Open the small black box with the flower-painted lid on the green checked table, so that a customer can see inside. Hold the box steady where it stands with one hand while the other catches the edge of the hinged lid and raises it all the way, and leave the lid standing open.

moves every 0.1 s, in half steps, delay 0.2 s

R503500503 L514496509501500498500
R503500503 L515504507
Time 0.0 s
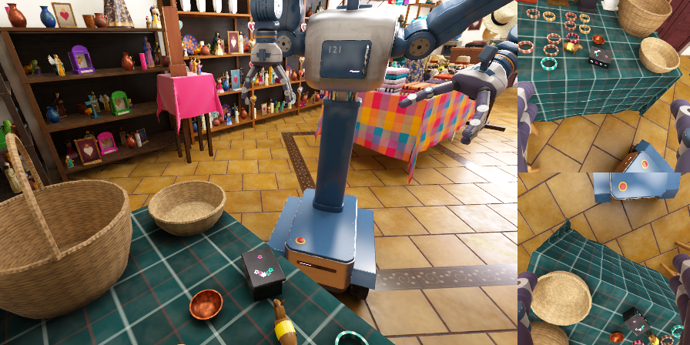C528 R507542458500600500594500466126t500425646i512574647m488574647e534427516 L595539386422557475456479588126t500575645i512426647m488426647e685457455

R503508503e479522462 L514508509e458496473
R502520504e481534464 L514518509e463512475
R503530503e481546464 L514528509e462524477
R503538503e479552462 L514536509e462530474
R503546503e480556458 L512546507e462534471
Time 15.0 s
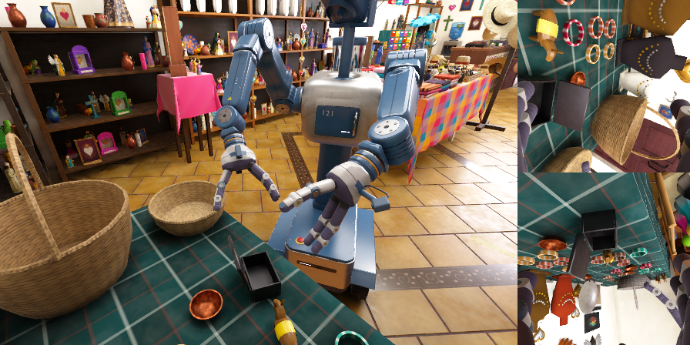C528 R493591386521563425597496523126t500425646i512574647m488574647e502499492 L521576342425552459459415468126t500575645i512426647m488426647e600520440

done
